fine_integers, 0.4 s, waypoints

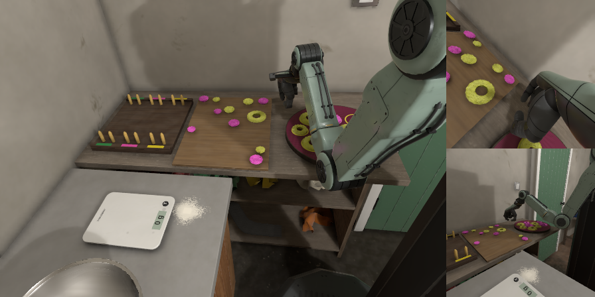R 295 -528 67, 0 0 -100, 33 -95 0, 13, tips 22 34 129, 23 79 131, 8 53 90, -13 48 80. Base. Camera 251 389 642, 24 -72 -66, -97 -25 -8
29529,-52761,6655,-30975,-5174,20,1319,2222,3362,12884,2302,7918,13102,837,5264,8957,-1332,4819,7962,0,0,0

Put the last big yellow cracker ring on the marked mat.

39304,-52884,4883,-30992,-5193,-37,1295,2230,3340,12885,2289,7891,13093,836,5268,8972,-1334,4815,7897,-1,5,1
